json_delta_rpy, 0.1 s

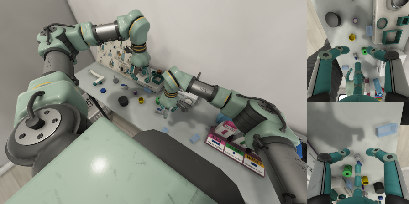R 391 170 75, -1 0 -100, -73 68 1, 47, tips 0 -32 147, 27 16 146, -28 16 146. L 426 360 199, 0 0 -100, 92 40 0, 48, tips 0 32 147, 28 -16 146, -27 -16 147. Base. Camera 87 49 601, 48 34 -81, 58 -82 0

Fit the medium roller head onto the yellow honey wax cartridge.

{"right": {"grip": 0.34}, "base": {"forward": 3.5, "left": 14.9, "turn_left": 0.0}}
